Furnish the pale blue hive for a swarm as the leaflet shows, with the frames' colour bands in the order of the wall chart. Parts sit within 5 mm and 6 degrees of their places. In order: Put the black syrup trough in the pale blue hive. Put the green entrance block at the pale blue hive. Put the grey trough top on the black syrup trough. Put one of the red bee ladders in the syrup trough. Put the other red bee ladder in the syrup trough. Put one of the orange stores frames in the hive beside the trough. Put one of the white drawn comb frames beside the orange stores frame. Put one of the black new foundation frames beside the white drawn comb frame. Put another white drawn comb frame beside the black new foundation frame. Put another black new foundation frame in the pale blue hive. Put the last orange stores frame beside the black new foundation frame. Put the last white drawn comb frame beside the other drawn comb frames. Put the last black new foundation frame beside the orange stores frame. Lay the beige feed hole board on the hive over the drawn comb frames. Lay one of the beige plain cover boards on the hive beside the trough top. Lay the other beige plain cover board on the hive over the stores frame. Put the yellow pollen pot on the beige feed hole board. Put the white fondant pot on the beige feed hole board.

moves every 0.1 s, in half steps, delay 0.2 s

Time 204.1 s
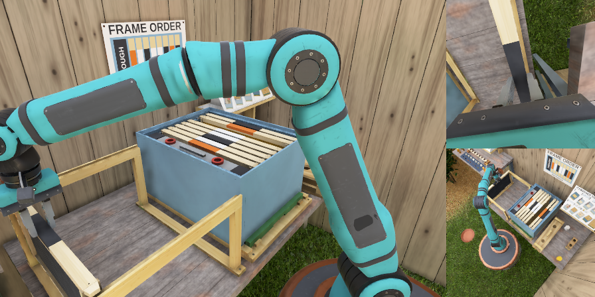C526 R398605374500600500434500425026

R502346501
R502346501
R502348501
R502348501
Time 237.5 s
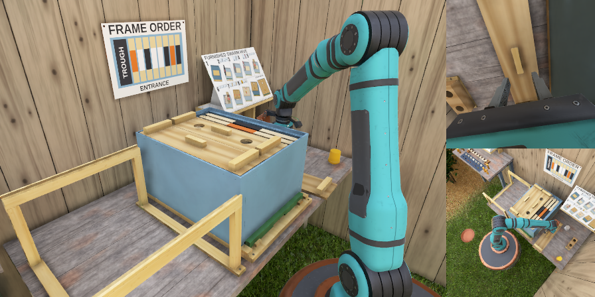C526 R565651545500600500437500422045

R508554498
R503528499
R501514498
hold
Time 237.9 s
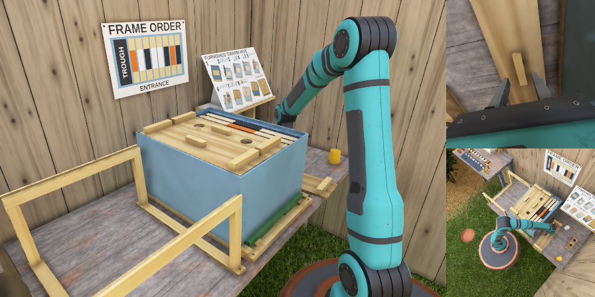C526 R567663545500600500437500422045

hold
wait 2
R501516498
R501536498
R501554498
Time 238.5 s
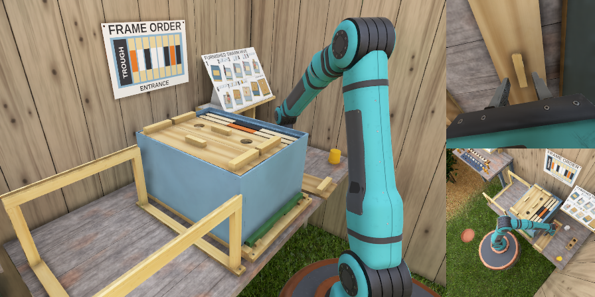C526 R567664545500600500437500422045

R501558498
R501552498502500501500
R501540498
R501526498
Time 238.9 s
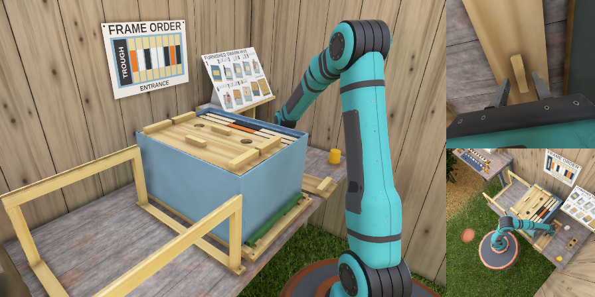C526 R567672545500600500437500422045

hold
hold
R499498497500500500466
hold
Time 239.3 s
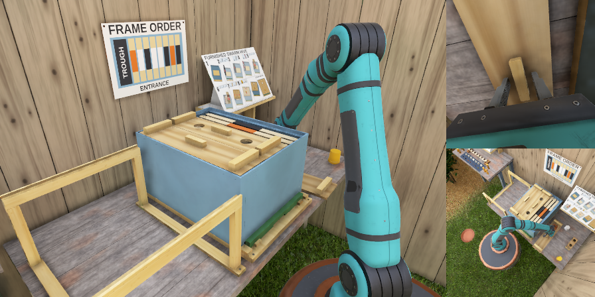C526 R567676545500600500437500422045

hold
R501496498
hold
hold
